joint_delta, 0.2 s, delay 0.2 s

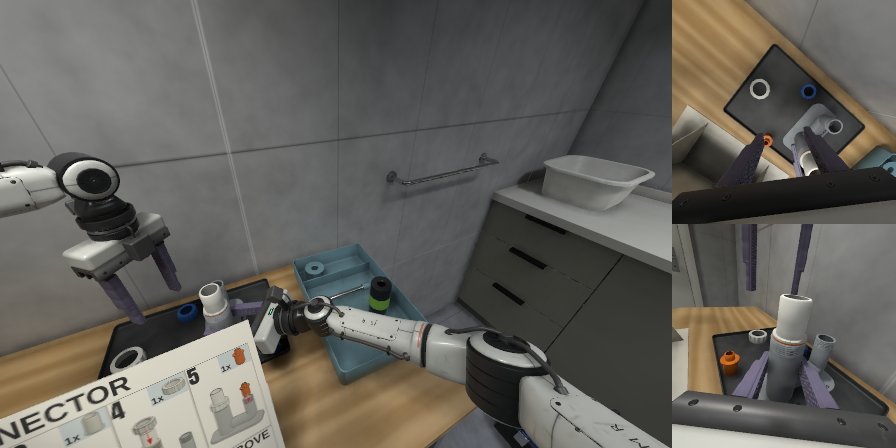R joints 60 -1 -90 56 -36 19 -86, 515 270 75, 16 94 -31, 99 -17 0, 51. L joints 112 58 -113 91 101 -86 106, 488 356 183, 0 0 -100, 97 -26 0, 72. Torso joints 376. Base. Camera 159 0 567, 85 0 -53, 0 -100 0

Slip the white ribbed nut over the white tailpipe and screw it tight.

R500500500499500500500479 L444588474485455558489500 B500500500
